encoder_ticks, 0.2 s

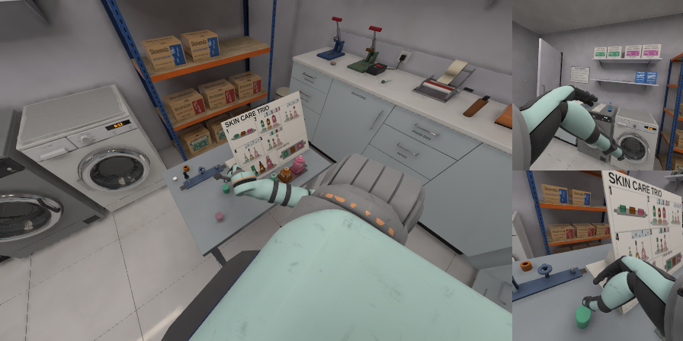R joints -5 32 -20 121 11 -88 137, 409 -296 90, 55 25 -80, 42 -91 0, 16, tips 12 19 105, 13 59 106, 5 37 62. L joints -46 55 69 130 117 -44 49, 284 453 470, 65 -61 -46, -76 -51 -40, 81, tips 13 10 103, 18 -89 104, 3 -89 105. Torso joints 410. Base. Head -49 51. Camera 43 -56 657, 41 -47 -78, -75 -66 1
1994,2416,1815,3419,2177,1052,3605,16,12,19,105,13,59,106,5,37,62,1530,2677,2831,3532,3384,1544,2602,81,13,10,103,18,-89,104,3,-89,105,410,0,0,2048,1495,2629

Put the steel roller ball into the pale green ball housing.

2086,2354,1806,3305,2157,1027,3624,16,13,19,105,13,59,106,5,37,62,1530,2676,2831,3532,3384,1544,2602,81,13,10,103,18,-89,104,3,-89,105,410,0,0,2048,1496,2629
